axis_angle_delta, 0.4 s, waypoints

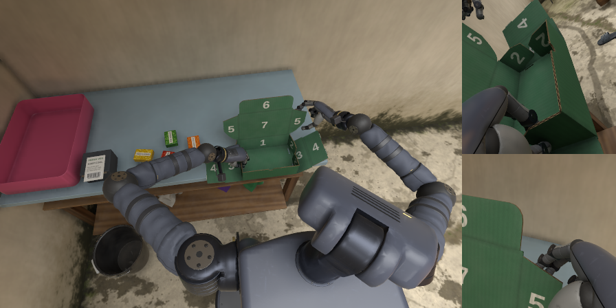R 618 -147 186, 16 62 -77, 94 14 31, 62, tips 15 8 124, 24 86 125, 6 86 125, -10 41 66, -21 39 59. L 504 106 34, 12 -14 -98, -30 94 -17, 0, tips 15 -40 123, 25 -51 126, 9 -55 126, -10 -43 56, -21 -38 65. Base. Camera -15 152 972, 52 -1 -85, -5 -100 -2

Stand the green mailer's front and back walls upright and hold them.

right position: 0.8 0.1 -0.3; gripper: 6.2; thumb: 0.0 0.1 0.0; index: -0.1 -0.1 0.0; middle: 0.0 0.1 0.0; ring: 0.0 -0.1 0.0; little: 0.0 0.0 0.0
left position: -0.2 0.5 -0.6; rotation: 0.01 0.56 0.83 0.3; thumb: 0.4 -1.1 -0.4; index: -0.2 0.6 -0.2; middle: -0.2 0.8 -0.4; ring: 0.0 0.1 0.0; little: 0.0 0.0 0.0
base: 0.0 0.0 0.0
